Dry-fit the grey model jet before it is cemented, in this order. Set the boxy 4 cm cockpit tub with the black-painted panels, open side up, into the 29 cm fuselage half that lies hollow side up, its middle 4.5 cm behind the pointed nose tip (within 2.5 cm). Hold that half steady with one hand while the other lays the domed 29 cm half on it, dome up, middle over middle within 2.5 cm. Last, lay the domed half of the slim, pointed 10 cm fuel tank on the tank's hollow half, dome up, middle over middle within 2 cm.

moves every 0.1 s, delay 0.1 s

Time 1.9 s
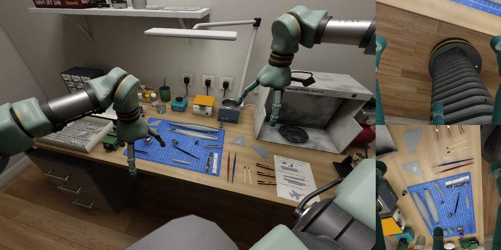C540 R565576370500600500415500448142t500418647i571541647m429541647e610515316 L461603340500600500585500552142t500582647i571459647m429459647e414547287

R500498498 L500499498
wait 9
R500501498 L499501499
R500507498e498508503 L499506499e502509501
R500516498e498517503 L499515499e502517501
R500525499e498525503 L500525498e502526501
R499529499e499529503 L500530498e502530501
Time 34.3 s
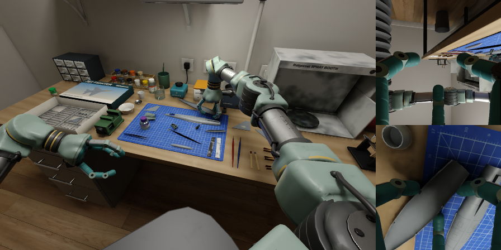C540 R532620415500600500444500417053t500464638i529517637m471517637e553558347 L445602328585553503470542586058t500537646i532481647m468481647e389590258

R513497488500497500500t500502499m501499499
R513498487500496500500
R513498487500495500500
R514498488500495500500m501499499
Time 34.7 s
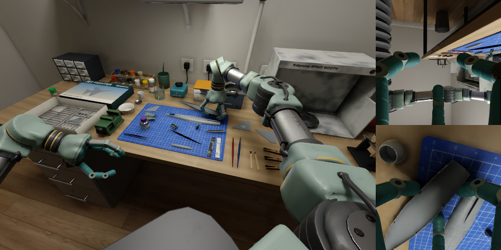C540 R536619412500600500447501415052t500465637i528517636m471517636e562558346 L445602328585553503470542586058t500537646i532481647m468481647e388590258

R514498489500494500500
R515498489500493500500
R514498489500492500500
R515498490500491500500
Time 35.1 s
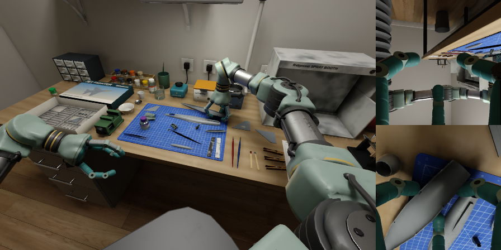C540 R541619408500600500454501411052t500465637i528517636m471517636e570558344 L445602328585553503470542586058t500537646i532481647m468481647e388590258

R514499491500491500500
R513499492500492500500
R510498493500494500500
hold
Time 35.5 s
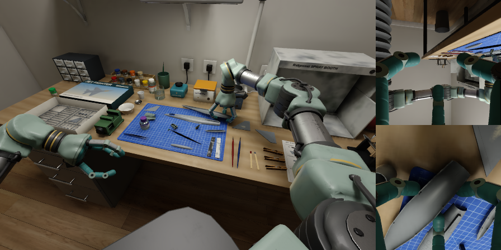C540 R546620406500600500463501407052t500465637i528517636m471517636e577558343 L445602328585553503470542586058t500537646i532481647m468481647e388590258

hold
hold
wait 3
R499498500
hold
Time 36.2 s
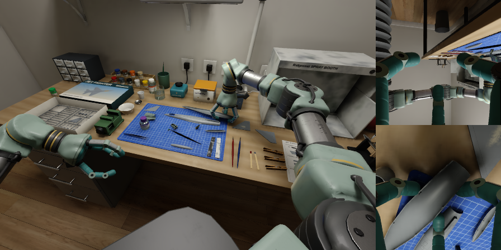C540 R546619405500600500465500406052t500465637i528517636m471517636e578558342 L445602328585553503470542586058t500537646i532481647m468481647e388590258

hold
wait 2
R500500498t500502499i499499499
R500502498i500499499
R500501498t500501500i500500499
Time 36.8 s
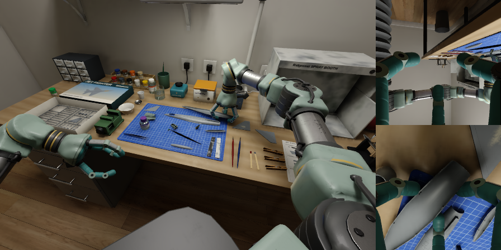C540 R546619406500600500465501406052t500465637i528517636m471517636e578558342 L445602328585553503470542586058t500537646i532481647m468481647e388590258

R500498499t500499501i501501501m499500501
R500495499t500497503i502501504m498501503
R500493499t500500501i500500501m500500501
R500488498t500499502i501500502m499501502
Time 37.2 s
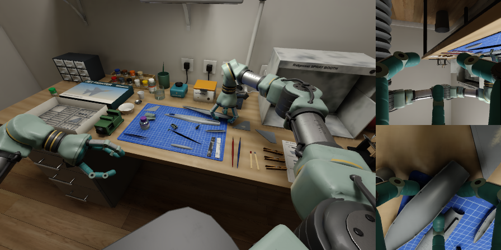C540 R546620406500600500465500406054t500464638i529517637m470518637e578558342 L445602328585553503470542586058t500537646i532481647m468481647e388590258

R499484499t500498502i503502504m497502504
R495482501500501500500t500492508i509505509m491505509
R488484504500503500500i509505508
R478487509500505500500t500495504i506503504
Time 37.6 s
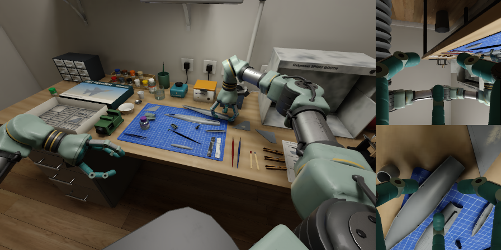C540 R546616406500600500464501407063t500460642i533520642m466520642e578556342 L445602328584553503470542586058t500537646i532481647m468481647e388590258

R470490513500508500500m498501501
R466492516500509500500
R467493516500509500500t500499500
R472493513500507500500
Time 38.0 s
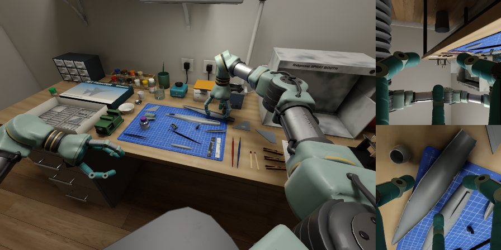C540 R538613410500600500457500410074t500455646i539523646m461523646e566554346 L445602328584553503470542586058t500537646i532481647m468481647e388590258

R480494508500505500500
R489496503501503500500
R495497500
hold
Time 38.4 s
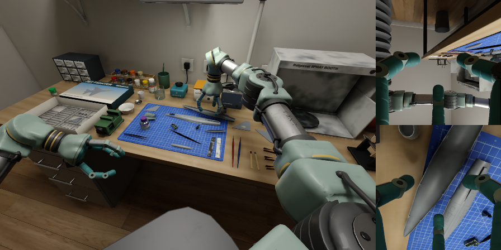C540 R530611415500600499451499413075t500455646i539523646m461523646e553553347 L445602328585553503470542586058t500537646i532481647m468481647e389590258

hold
hold
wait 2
R500498496
hold
